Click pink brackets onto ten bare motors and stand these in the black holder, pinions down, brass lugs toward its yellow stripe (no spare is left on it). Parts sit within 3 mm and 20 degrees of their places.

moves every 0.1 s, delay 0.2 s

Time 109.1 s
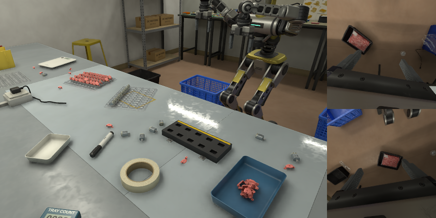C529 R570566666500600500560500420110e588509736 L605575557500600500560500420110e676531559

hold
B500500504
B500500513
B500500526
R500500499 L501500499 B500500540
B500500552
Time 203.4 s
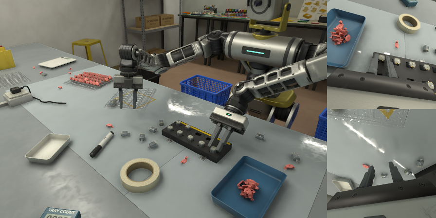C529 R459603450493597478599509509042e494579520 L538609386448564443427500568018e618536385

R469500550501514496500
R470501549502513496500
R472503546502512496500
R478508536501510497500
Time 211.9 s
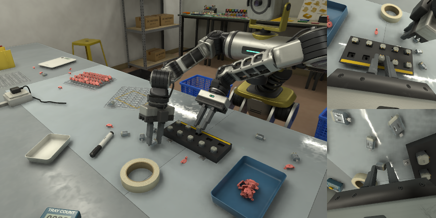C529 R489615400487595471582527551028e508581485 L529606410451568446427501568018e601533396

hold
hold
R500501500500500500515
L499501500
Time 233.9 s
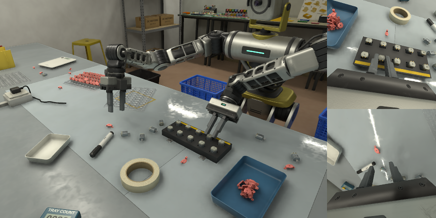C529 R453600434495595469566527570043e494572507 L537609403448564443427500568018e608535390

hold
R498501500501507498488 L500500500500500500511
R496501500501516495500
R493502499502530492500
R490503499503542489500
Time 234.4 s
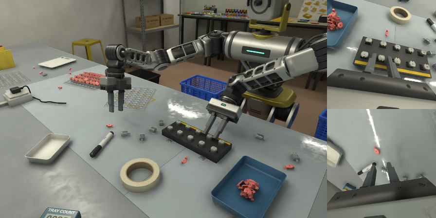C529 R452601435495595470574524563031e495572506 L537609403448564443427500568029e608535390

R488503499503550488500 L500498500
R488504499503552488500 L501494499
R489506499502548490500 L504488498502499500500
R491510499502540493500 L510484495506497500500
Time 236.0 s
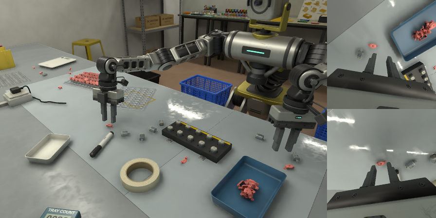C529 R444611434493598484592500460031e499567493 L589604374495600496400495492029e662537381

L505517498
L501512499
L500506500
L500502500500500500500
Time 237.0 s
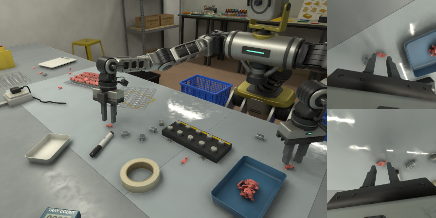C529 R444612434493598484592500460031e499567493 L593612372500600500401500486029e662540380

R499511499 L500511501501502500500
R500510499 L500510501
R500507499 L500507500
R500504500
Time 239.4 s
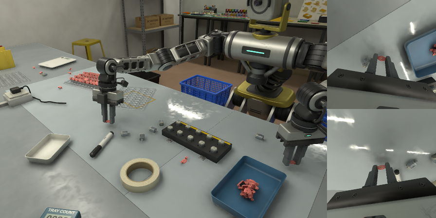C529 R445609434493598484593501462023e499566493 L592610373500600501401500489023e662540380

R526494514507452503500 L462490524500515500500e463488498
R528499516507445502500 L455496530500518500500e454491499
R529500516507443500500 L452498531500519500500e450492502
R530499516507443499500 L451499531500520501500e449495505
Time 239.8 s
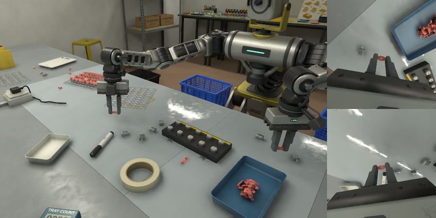C529 R453604438496599490598506519023e496569501 L580603381500600500400500506023e648534380

R529499516506443499500e491490523 L451499532500520501500e449498508
R529499516505443497500e490479526 L451498532500520501500e449500511
R530499517504444495500e492478523 L452498532500520500500e449502515
R530500516503443494500e494482519 L452499531500519500500e450504519
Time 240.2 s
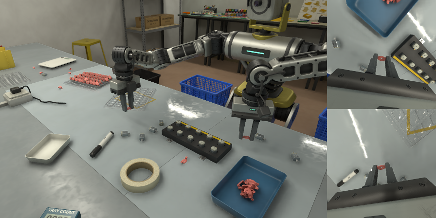C529 R466603445502600499550500586023e493567510 L559603394500600500406500535023e625533383

R529500516502443493500e496486516 L452499530500519501500e453507521
R528499515501445492500e497488513 L458502527500517501500e460508521
R526499514501450492500e498488510 L468507521499513501500
R520499511500462493500e498488507 L481512513500507501500
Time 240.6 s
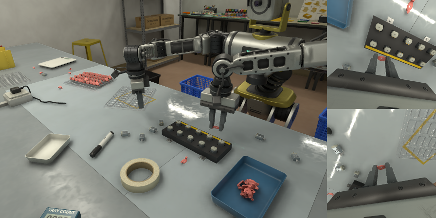C529 R478603452508599507469495595023e491560518 L538602408500600500420500560023e605535392

R513499507500475495500 L491513505500503501500
R506500503500488497500 L497511501500501500500
L499506500
hold
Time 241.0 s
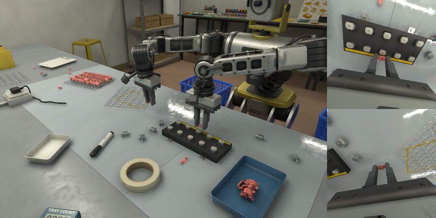C529 R486603456512599513427500569023e490557520 L531607413500600500427500568023e600539395

hold
hold
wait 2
L500500498
L499499497
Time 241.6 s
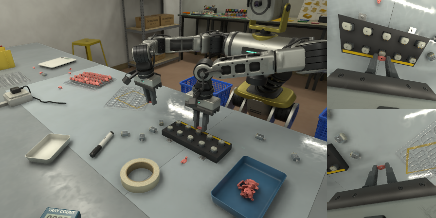C529 R486603456512598513427500568023e490557520 L531608413500600500427500568023e600539395

L497500496
L496501496
L497502497
L498503498
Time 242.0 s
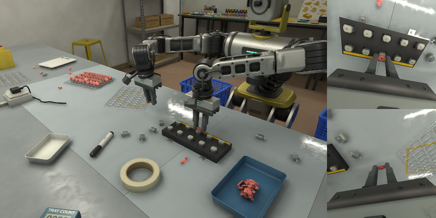C529 R486603456512598513427500568023e490557520 L530608411500600500427500568023e599540395

L499504499
L500504500
hold
R500500500
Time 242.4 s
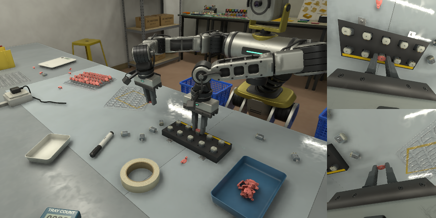C529 R486603456512598513427500568023e490557520 L529609411500600500427500568023e599541395

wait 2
L500504500
L500507500
L500511500
L500515500
L500518500
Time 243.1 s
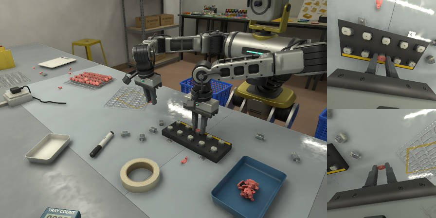C529 R486603456512599513427500568023e490557520 L529609411500600500427500568023e599541395

L501519500
L500519500
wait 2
L500517500
L500514500
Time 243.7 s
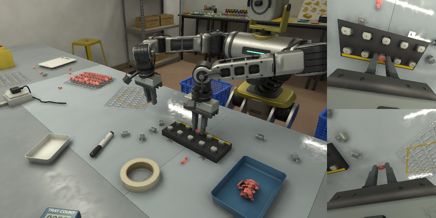C529 R486603456512599512427500568023e490557520 L529609411499600499427500568023e599541395

L500509500e499501500
L500504500e500498500
L500499500e500498500
L500495500e502496500
L500493500
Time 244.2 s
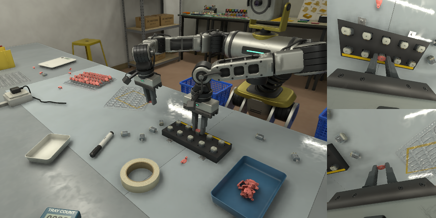C529 R486603456512598513427500568023e490557520 L529609411500600500427500568023e598541395

L500495500
L500498500
hold
hold
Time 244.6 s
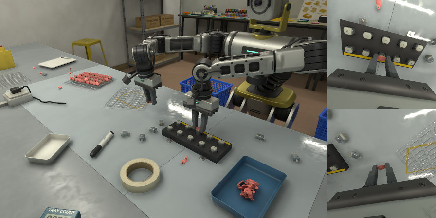C529 R486603456512598513427500568023e490557520 L529607411500600500427500568023e599539395

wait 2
L500498500
L500496500500499500500
L500493500500494500500
L500492500500486500500
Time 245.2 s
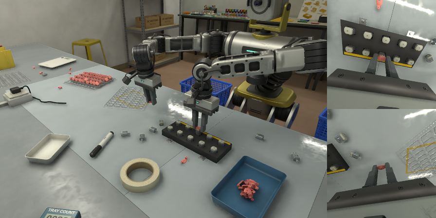C529 R486603456512598513427500568023e490557520 L529606411500600500426500568023e599539396

L499494500500472500500
L499497500500459500500e499492504
L499499500500451500500
L499499500500447500500e499492504
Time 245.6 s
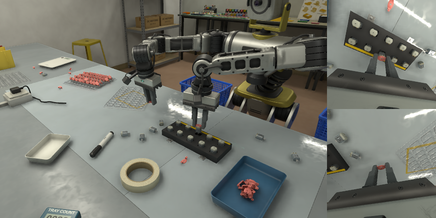C529 R486603456512598513427500568023e490557520 L529604411500600500406500535023e599536396

L500500500500446500500
L500500500500445500500e498491505
L500501500500445500500
L499500500500445500500e498491506
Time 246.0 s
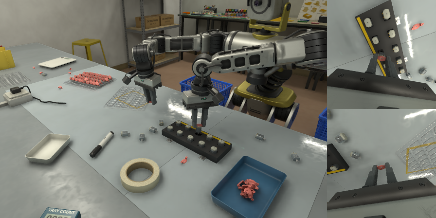C529 R486603456512598513427500568023e490557520 L529604411500600500409500458023e598533398

L500500500500445500500
L500500500500445500500e498490507
L500500500500445500500
L500500499500444500500
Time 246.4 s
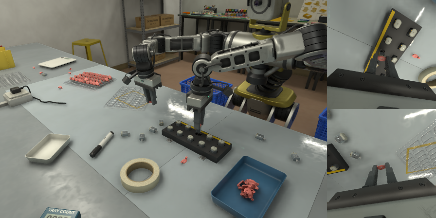C529 R486603456512598513427500568023e490557520 L529604411500600500468500405023e598529401

L500500499500445500500e498491507
L500501500500447500500e499496504
R500500500 L500502500500455500500
L501505499501466500500
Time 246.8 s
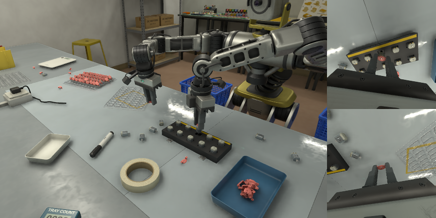C529 R486603456512598513427500568023e490557520 L529604411500600500546500411023e597526403

L500504500500480500500
L500504500500492500500
L500502500500498500500
L500501500
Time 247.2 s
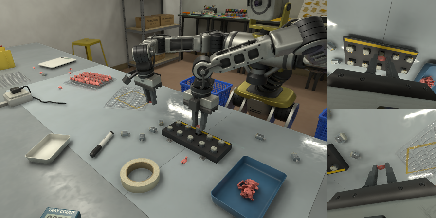C529 R486603456512598513427500568023e490557520 L529605410500600500573500431023e597527403

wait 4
L500501500
L500503500
L500504500
L500505500
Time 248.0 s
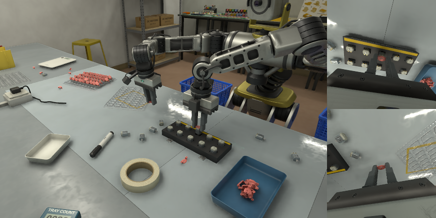C529 R486603456512598513427500568023e490557520 L529606410500600500573500432023e596527403

L500506500
L500505500
L500503500
L500502500
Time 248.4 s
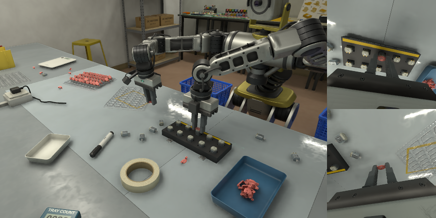C529 R486603456512598513427500568023e490557520 L529608410500600500573500432023e596528403

hold
hold
hold
L500500500500499500510
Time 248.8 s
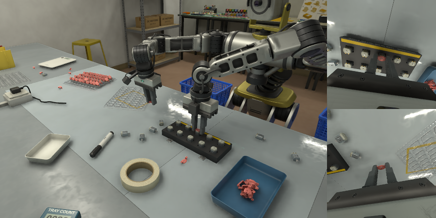C529 R486603456512598513427500568023e490557520 L529609410500600500573500432023e596529403

L500500500500499500508
hold
hold
hold
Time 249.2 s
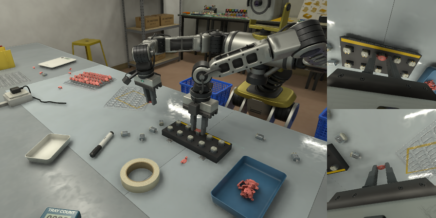C529 R486603456512598513427500568023e490557520 L529609410500600500573500432031e596529403

hold
L500498500
L500496500
R503500497 L501492497500501500500
R509500492 L502486493
R519499482 L503484481500503501500
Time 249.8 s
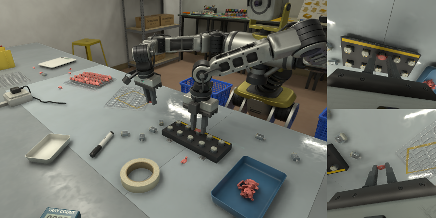C529 R487603455512598513427500568023e490557520 L529607410501600500573500432031e596528403

R530499470 L506488466500505500500
R538498462 L509495452500507500500
R542498459e511491460 L511499445500508500500e508507488
R541500461e513491461 L512500441500508500500e510513485
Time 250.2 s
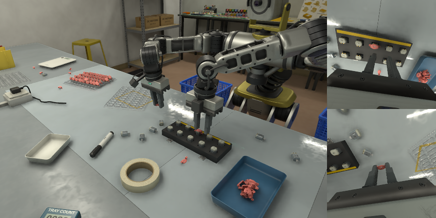C529 R498602444512598513427500568023e492557509 L531602397500600500568500427031e601529398

R535503465 L511500441500508500500e508519485
R526509474 L511502441500508500500e504521489
R514514486 L510502445499508500500e498520495
R505513495 L509501454499507500500e494518498
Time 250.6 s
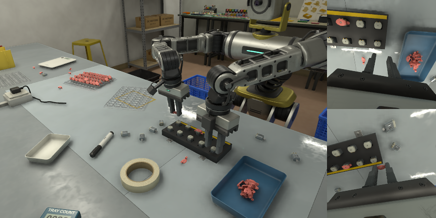C529 R514605429512598513427500568023e498555494 L537603369500600501558501419031e604536392

R501508499 L506501468
R500504500 L503500483500502500500
R500502500 L501500494
hold
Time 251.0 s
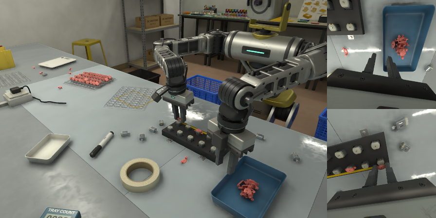C529 R514608428512598513427500568023e498557493 L539603357500600501554501416031e602542392

hold
hold
hold
R499500500 L503500494
R498500499 L508500487
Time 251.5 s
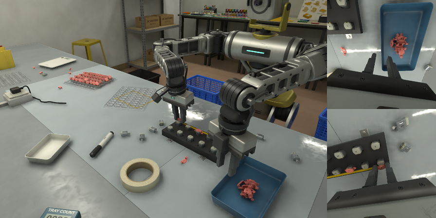C529 R514608428512598513427500568023e498557493 L539603357500600501553500415031e602542392

R497500497 L514500478
R497500496 L517500473
R497500496 L515500476499501500500
R497501497 L511500483
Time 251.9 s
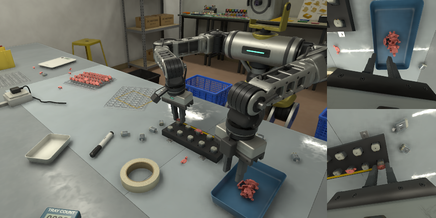C529 R513608427512598513427500568023e499557492 L544603349500600501553501415031e602545391

R498503498 L505500491
R499504499
R500504500
hold
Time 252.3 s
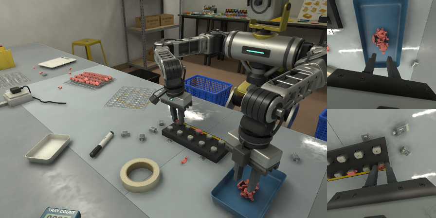C529 R512608426512598513427500568023e499558491 L547603344500600500552500415031e602547391

R499503500
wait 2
R499506500
R499508500
R500512500
R500516501
R500519501
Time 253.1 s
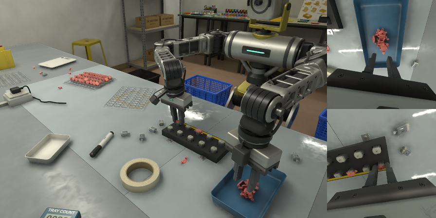C529 R513609426512598513427500568023e499558491 L547603344500600500553500415031e602547391

R500520501
R500520501
hold
hold
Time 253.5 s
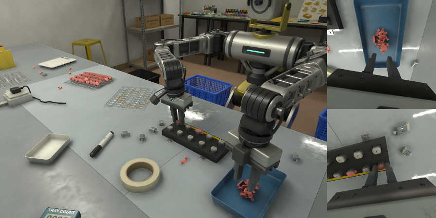C529 R513609427512599512427500568023e499558491 L547603344500600499553500415031e602547391

R500518501 L499501501499506498500
R500515501 L500502504498515496500
R499510500 L500503508496528493500
R499505500 L501504512495540489500
R499500500 L501503516495547486500
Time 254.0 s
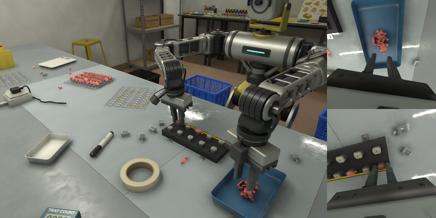C529 R513609427512599512427500568023e499558491 L548603346503600497539496408031e603545391

R499496499 L502503517497549484500
R499494499 L502503516499548482500
R500495499 L502504516500546481500
L501509514501538483500
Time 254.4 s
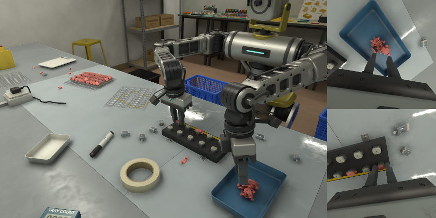C529 R512608427512598513427500568023e499557491 L548604352518597483470489405031e603542391

R499499500 L501512509501527488500e495499505
R499499500 L501512505501514493500e495501504
L500509502500505497500
hold
